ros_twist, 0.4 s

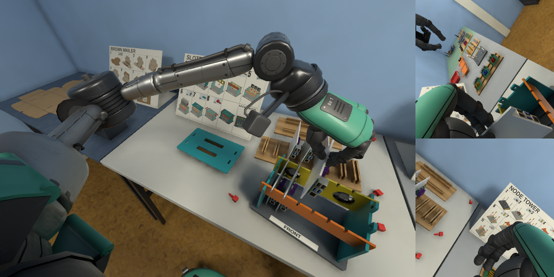R 380 -355 1129, 0 0 -100, 100 1 0, 12, tips 15 34 125, 24 60 126, 6 61 125, -10 40 66, -21 39 60. L 411 -58 1037, 28 -18 -94, 19 97 -13, 0, tips 15 -40 124, 24 -52 126, 6 -54 125, -10 -42 56, -22 -42 51. Base. Head 28 37. Camera 136 41 1289, 62 37 -69, 46 -88 -6

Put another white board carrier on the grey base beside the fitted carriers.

right_twist: {linear: {x: 0.000, y: 0.000, z: 0.000}, angular: {x: 0.00, y: 0.00, z: 0.00}}
right_gripper: {position: 0.012}
right_thumb: {thumb_x: 0.000, thumb_y: 0.000, thumb_z: 0.000}
right_index: {index_x: 0.000, index_y: 0.000, index_z: 0.000}
right_middle: {middle_x: 0.000, middle_y: 0.000, middle_z: 0.000}
right_ring: {ring_x: 0.000, ring_y: 0.000, ring_z: 0.000}
right_little: {little_x: 0.000, little_y: 0.000, little_z: 0.000}
left_twist: {linear: {x: 0.001, y: 0.001, z: -0.095}, angular: {x: -0.01, y: 0.02, z: 0.00}}
left_gripper: {position: 0.000}
left_thumb: {thumb_x: 0.000, thumb_y: 0.000, thumb_z: 0.000}
left_index: {index_x: -0.001, index_y: 0.003, index_z: -0.002}
left_middle: {middle_x: 0.000, middle_y: 0.000, middle_z: 0.000}
left_ring: {ring_x: 0.000, ring_y: 0.000, ring_z: 0.000}
left_little: {little_x: 0.000, little_y: 0.000, little_z: 0.000}
cmd_vel: {linear: {x: 0.000, y: 0.000}, angular: {z: 0.000}}
head: {pan: 0.00, tilt: 0.00}
